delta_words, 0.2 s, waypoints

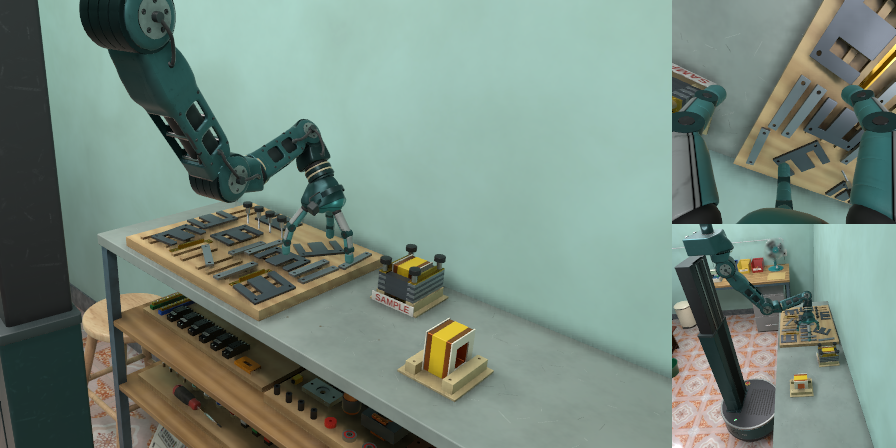R -4 564 1311, 0 100 0, -74 0 68, 144, tips 0 -80 152, 69 40 152, -69 40 152. Base. Camera 665, 2 36 93, 100 -5 0

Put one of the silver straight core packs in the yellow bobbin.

R down 7 open 1t500501500i500500500m500500500 B500500500
